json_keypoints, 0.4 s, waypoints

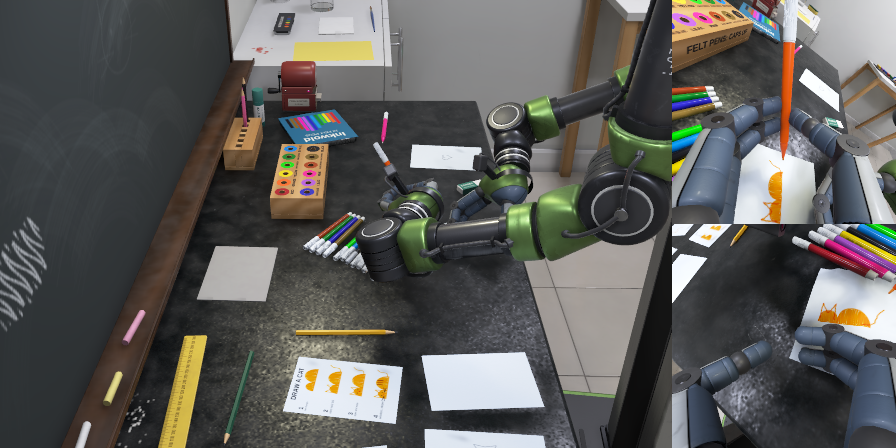R 268 -29 25, 51 60 -61, 64 -74 -20, 21, tips 0 -19 129, 12 18 131, -12 20 132. L 379 -91 75, 21 -93 -30, -84 -33 43, 3, tips 0 12 144, 12 -9 145, -12 -7 146. Base. Camera 326 1044 734, 13 -83 -54, -99 -14 -2
{"right": {"points": [206.6, -101.5, 98.1, 254.7, -13.7, 28.8, 281.1, -44.4, 20.7], "thumb": [0.0, -19.3, 129.0], "index": [11.5, 18.0, 130.8], "middle": [-11.5, 20.2, 131.7]}, "left": {"points": [354.1, 20.8, 111.1, 369.1, -94.6, 79.8, 388.4, -87.2, 69.9], "thumb": [0.0, 11.7, 144.4], "index": [11.5, -9.2, 145.3], "middle": [-11.5, -7.4, 145.7]}, "base": [0.0, 0.0, 0.000]}

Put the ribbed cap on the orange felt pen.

{"right": {"points": [204.9, -102.1, 139.4, 254.6, -14.3, 71.4, 280.5, -44.0, 63.7], "thumb": [0.0, -19.2, 129.1], "index": [11.5, 18.5, 130.8], "middle": [-11.5, 19.1, 130.7]}, "left": {"points": [320.8, 40.3, 114.5, 376.0, -61.3, 81.2, 387.1, -49.5, 69.5], "thumb": [0.0, -6.5, 135.7], "index": [11.5, 6.8, 137.3], "middle": [-11.5, 9.4, 137.1]}, "base": [0.0, 0.1, 0.000]}
